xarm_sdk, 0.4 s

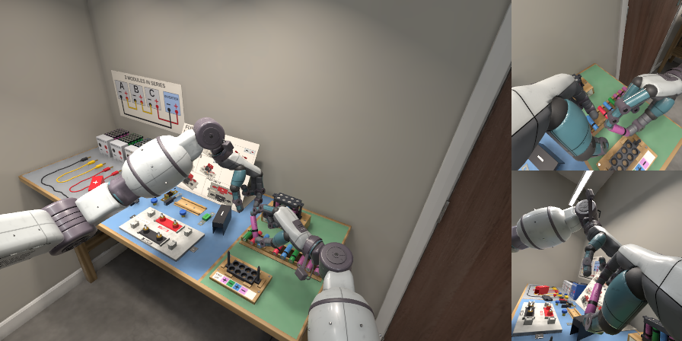R 713 29 1048, 3 84 -54, 42 48 77, 39, tips 21 18 153, 22 98 154, 9 56 79. L 740 82 1090, -32 -27 -91, -90 37 21, 24, tips 22 -27 153, 23 -89 154, 9 -54 93. Base. Camera 144 -287 1622, 75 44 -50, 52 -85 4
right.set_servo_cartesian([712.9, 29.1, 1047.9, 124.9, -19.7, 164.9])
right.set_gripper_position(278)
right.move_thumb(21.4, 17.5, 153.2)
right.move_index(22.0, 97.7, 154.4)
right.move_middle(8.7, 55.9, 79.0)
left.set_servo_cartesian([739.9, 82.2, 1089.7, 167.0, -21.6, -107.7])
left.set_gripper_position(170)
left.move_thumb(21.8, -27.2, 152.8)
left.move_index(22.5, -88.5, 154.4)
left.move_middle(8.5, -54.3, 92.7)
base.move(0.0, 0.0, 0.0)

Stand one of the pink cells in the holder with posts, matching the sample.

right.set_servo_cartesian([712.9, 29.2, 1047.9, 125.0, -19.8, 164.9])
right.set_gripper_position(170)
right.move_thumb(22.4, 30.1, 152.1)
right.move_index(23.3, 85.8, 153.3)
right.move_middle(8.7, 56.0, 79.0)
left.set_servo_cartesian([733.1, 65.0, 1077.1, 166.7, -21.5, -107.5])
left.set_gripper_position(132)
left.move_thumb(21.8, -30.7, 152.8)
left.move_index(22.5, -86.0, 154.4)
left.move_middle(8.6, -54.4, 92.0)
base.move(0.0, 0.2, 0.0)
